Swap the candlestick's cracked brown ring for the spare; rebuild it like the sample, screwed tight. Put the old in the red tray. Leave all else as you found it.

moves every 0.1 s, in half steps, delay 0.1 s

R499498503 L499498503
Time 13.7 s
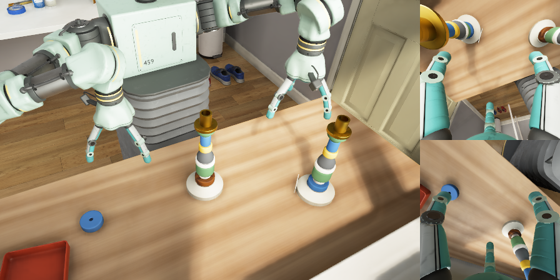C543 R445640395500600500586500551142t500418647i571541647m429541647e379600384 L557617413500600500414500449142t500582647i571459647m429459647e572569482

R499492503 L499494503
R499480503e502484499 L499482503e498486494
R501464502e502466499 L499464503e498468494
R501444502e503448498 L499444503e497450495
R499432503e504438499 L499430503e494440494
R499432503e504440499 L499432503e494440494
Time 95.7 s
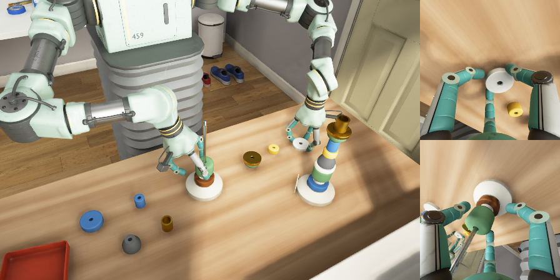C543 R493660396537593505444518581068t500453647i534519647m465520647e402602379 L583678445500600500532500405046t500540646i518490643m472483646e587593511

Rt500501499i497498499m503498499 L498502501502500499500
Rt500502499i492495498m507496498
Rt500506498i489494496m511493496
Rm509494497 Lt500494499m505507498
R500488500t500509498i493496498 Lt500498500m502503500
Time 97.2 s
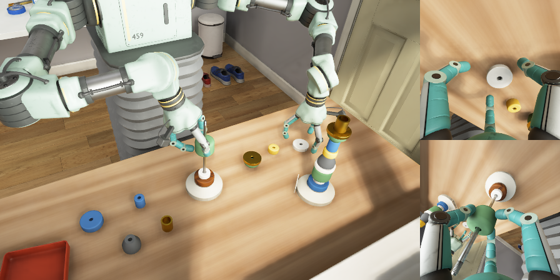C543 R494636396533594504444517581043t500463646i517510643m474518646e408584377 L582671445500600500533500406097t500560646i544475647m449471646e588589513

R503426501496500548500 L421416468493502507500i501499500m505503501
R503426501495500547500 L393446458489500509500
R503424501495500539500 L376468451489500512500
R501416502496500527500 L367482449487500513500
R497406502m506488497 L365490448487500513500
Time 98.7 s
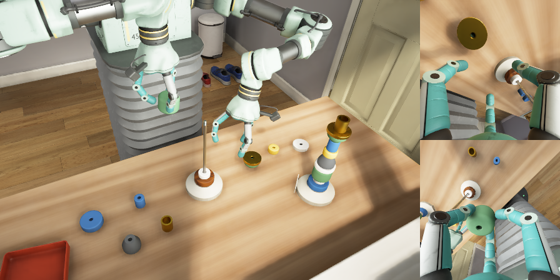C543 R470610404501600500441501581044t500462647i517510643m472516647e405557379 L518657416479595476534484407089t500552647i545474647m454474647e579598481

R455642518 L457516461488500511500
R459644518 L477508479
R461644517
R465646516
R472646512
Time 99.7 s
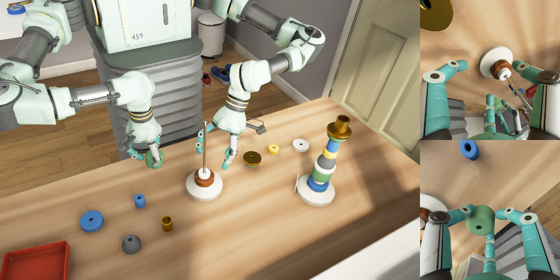C543 R457666408500600500441500581044t500462647i517510643m472516647e395595378 L508660408473591469535480409089t500552647i545474647m454474647e574604476

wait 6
L499498503
R501496502
hold
L499498503
hold
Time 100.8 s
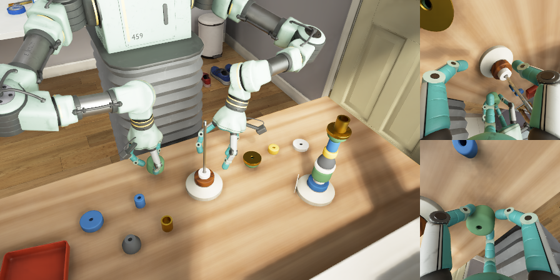C543 R458669408500600500441500581044t500462647i517510643m472516647e395597378 L509660408473591469535480409089t500552647i545474647m454474647e574604476

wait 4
R497510502501500490500 L492506491t500492500i493504500m507504500
R497522502502500482500 L481516479t500489500i490506500m510506500
R494528502501500480500 L468528466t500489500i490506500m510506500
R494526502502500484500 L461532459t500488500i490506500m511506500
R496520501 L462532461t500488500i489506500m511506500
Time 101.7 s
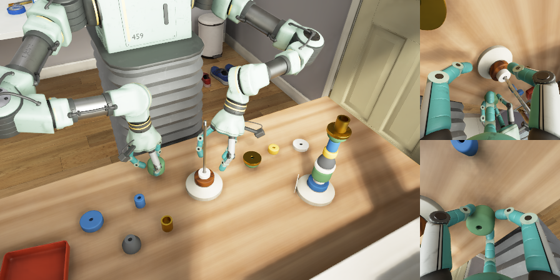C543 R458671408507600501441503581044t500462647i517510643m472516647e391600379 L507662406473591469535480409069t500542647i537479647m462479647e572606473

R499516503 L469526468t500488500i489506500m511506500
L479516480t500488500i489506500m511506500
R499504503 Lt500497499i497502499m503502499
Lt500494498i493504497m507504497
Lm507505497
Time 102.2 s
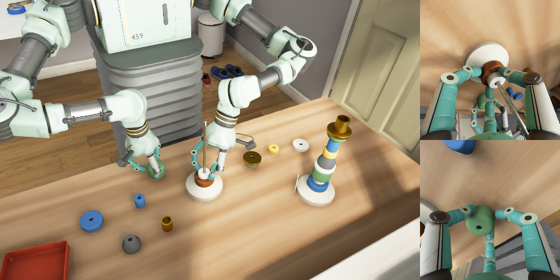C543 R457675408511599501441505581044t500462647i517510643m472516647e388602380 L501667400473591469535480409038t500527647i523487647m476485647e567610467

Li495503498
hold
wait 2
R501498502500498500500t500504499m503495498 L498492501
Rt500501500m501500500 L498480501
Rt500499500i501501500m499501500 L497458499
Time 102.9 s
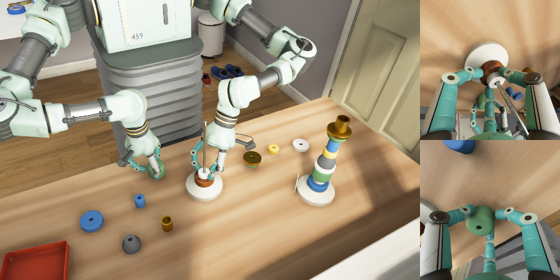C543 R457675408511599501441505580045t500462647i517510643m472517647e388603380 L501667399473591469535480409034t500526646i520489645m478486646e567610467

R498498501500498500500t500497500i503502500m498501500 L497434499
Rt500496500i504502500m496501500 L498416501m503505499
Rt500492500i512507502m491504500 L499404503t500496499i501500501m501505500
R499494503t500485500i523513503m485508500 L499398503t500497499i502499501m499504500
R499488503t500479500i528516503m481511500 L497396502
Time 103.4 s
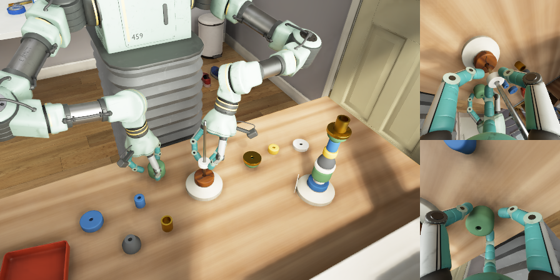C543 R457675408510599502440505580061t500454647i525514644m465520647e388602380 L501654399473591469535479409032t500526646i518490645m479485646e568603465

R499472503t500478500i527516502m480511500 L497398502502500499500m502505498
R500456500t500488499i518511500m486508499 L497404502504500495500t500496499i499500500m504506498
R507436493501502497500t500497499 L497412499514500488500t500495498i498501499
R515426483501502494500 L497422499524500479500t500496498m503505498
R533432466501502490500t500501500i502501500 L496428498533500471500t500497499i501499500m501504499
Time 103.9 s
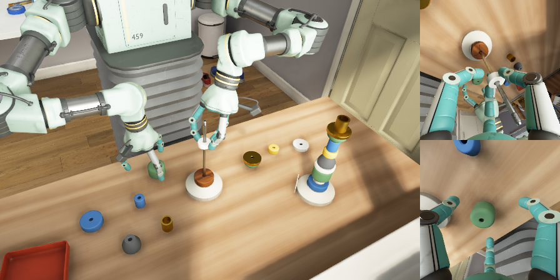C543 R458668407511599502440506580116t500433646i556533647m443533647e388599379 L501635399476593472535482408032t500526646i518490644m478486646e569590462

R545448453500500486500 L493430497537500466500i502499501
R560470446502500482500 L493430497537500466500
R572488445502500477500 L493430497535500469500t500496499i499500500m503505499
R578504455503500476500 L494422499526500478500t500495498i498501499m504506498
R579514467502500477500 L499414503i497502499m505506498
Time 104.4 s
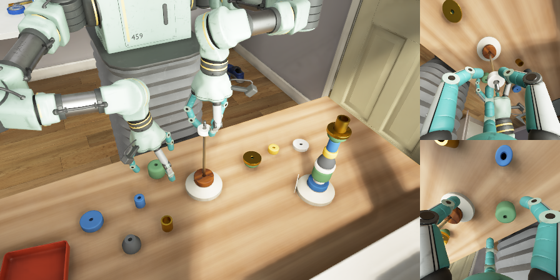C543 R470661397523597503441511580117t500433646i557533647m443533646e389596378 L500621399497600497532498405033t500526646i518489645m478486646e554566447

R573518483501500480500 L514408510506500494500t500494498i497502499m506507497
R563518494501500483500 L535412520t500497499i501500500m503505498
R544512502 L570432537t500498499i503498501m501504499
R524506503500502493500 L601458550
L623480562
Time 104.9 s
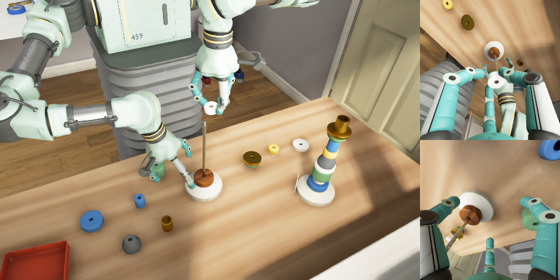C543 R481664395533594504443516580117t500433646i557533647m443533646e393602379 L506607402500600500532500405033t500526646i518489645m478486646e554555450

L633490565
L635496569
R499498503 L635498569
L635498569
L631498567
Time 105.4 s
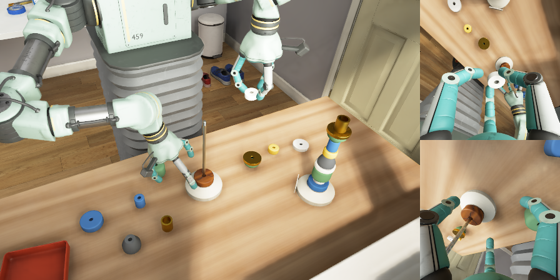C543 R482664395534594504444517581117t500433646i557533647m443533646e393602379 L532606414500600500532500405034t500526646i519489645m477486646e571554470

L615498558
L594496548
L560498532
hold
hold
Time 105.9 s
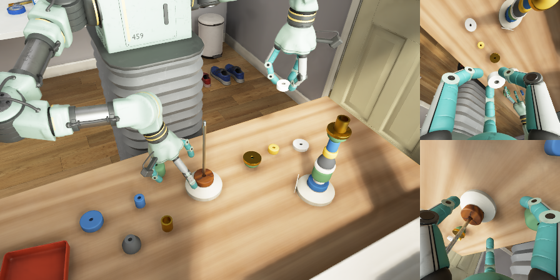C543 R482664395534594504444517581117t500433646i557533647m443533646e393603379 L552606424500600500532500405034t500526646i519489645m477486646e580555488

hold
hold
hold
Lt500498500m503503499
hold
hold
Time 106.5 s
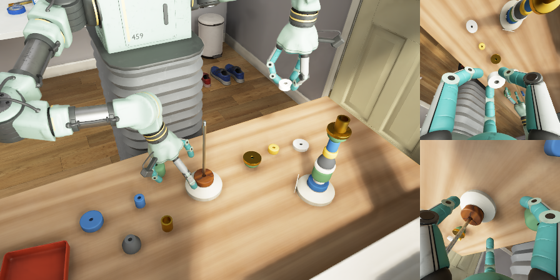C543 R482664395534594504444517581117t500433646i557533647m443533646e393603379 L552606424500600500532500405034t500526646i519489645m477486646e580555489

R512506504t500509500i493496500m508495500
R527516504t500513500i490494500m511494500
R545528506i490494500m511494500e550518503
R555534507t500506500i490494500m511494500e558520504
R553532508t500503500i490494500m511494500
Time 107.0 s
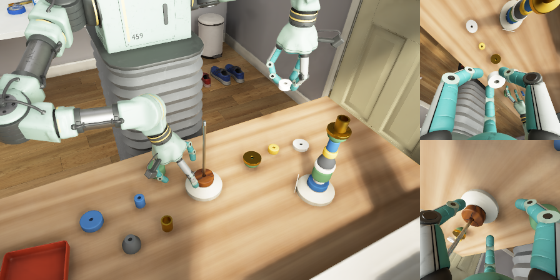C543 R485666395534594504444517581095t500445646i549528647m452528646e397604380 L552606424500600500532500405034t500527647i519489645m477486646e580555489

R543526507t500504500i490494500m510494500
R527516504t500506500i490494500m510494500
Rt500509500i495497500m504497500
Rt500512500i496497500m504497500
Rt500504500i499499500m501499500
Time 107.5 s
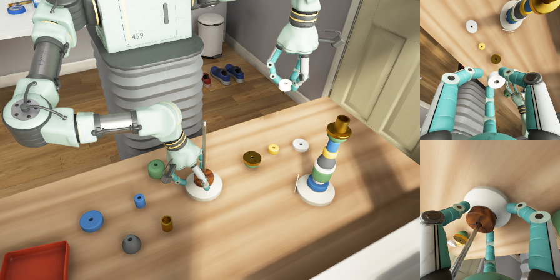C543 R493671396533594504444517581069t500453646i536521647m466520647e405607381 L552606424500600500532500405034t500527647i519489645m477486646e580555489

Ri494497499m505497499
R499498503t500502499i490494497m510494497
Rt500504499i489494497
Rt500505499i490495498m507495498
Rm505495499
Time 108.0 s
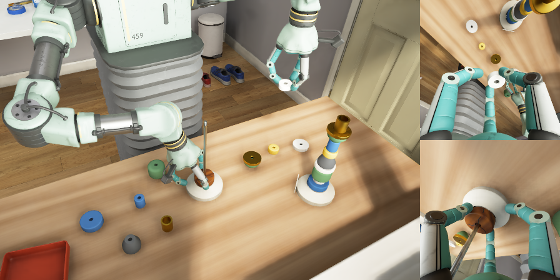C543 R493672396533594504444517581063t500457646i534519646m470518646e405607381 L552606424500600500532500405034t500527647i519489645m477486646e580555489

Ri491495498m504495499
hold
R500492500i492495498
R501484502m505495499
R501468502
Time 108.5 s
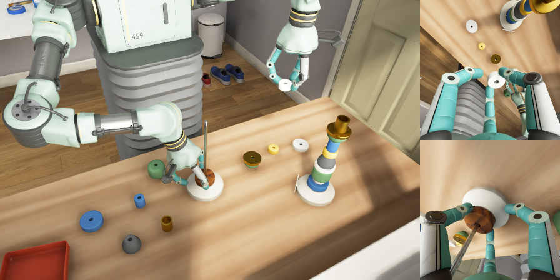C543 R493672396534594504444517581062t500457646i533519646m470518646e405607381 L552606424500600500532500405034t500527647i519489645m477486646e580555489

R501446502t500509499i490494498m508492498
R498430501
R498414501t500510499i495498499m507490498
R497404502
R497398502t500508498m507489497
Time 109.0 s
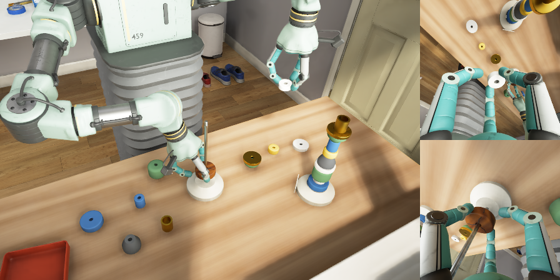C543 R494660396534594504444517581052t500459647i522513644m471519646e406599378 L552606424500600500532500405034t500527647i519489645m477486646e580555489

R497396502
R497398502
R498400501499498503500
R499406503499500510500
R501414502499500520500t500508499m506488497
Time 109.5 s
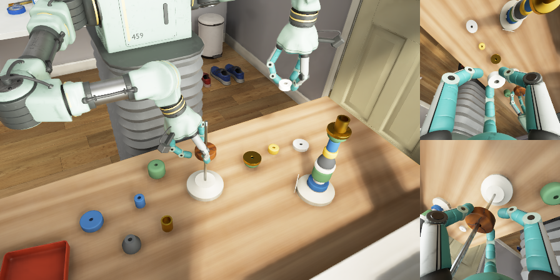C543 R494643396534594504444517581051t500458646i521513644m471519646e406589377 L552606424500600500532500405034t500527647i519489645m477486646e580555489

R502420503497500531500
R504424502497500538500
R504424502494500542500
R504422502495500539500
R502418503497500531500
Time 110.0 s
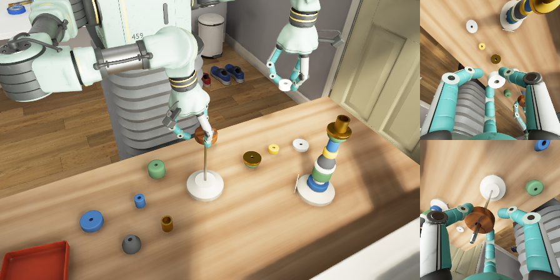C543 R494628396515599502441507580052t500458647i521513644m470518646e417572378 L552606424500600500532500405034t500527647i519489645m477486646e580555489

R498414501497500521500
R494408499
R478410488499502506500
R450426468501506502500
R420448448500508500500
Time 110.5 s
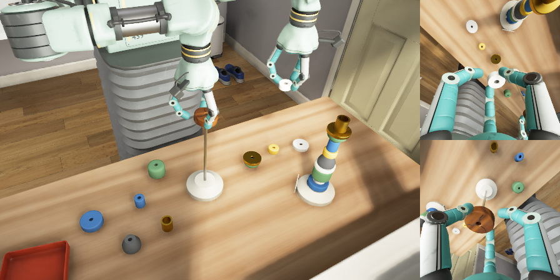C543 R494612396500600500441500580052t500458647i521513644m470518646e424556382 L553606424500600500532500405034t500527647i519489645m477486646e580555489

R396474430500510500500
R383498422500512500500
R379518420500512500500
R380536421500512500500
R384550423500512500500
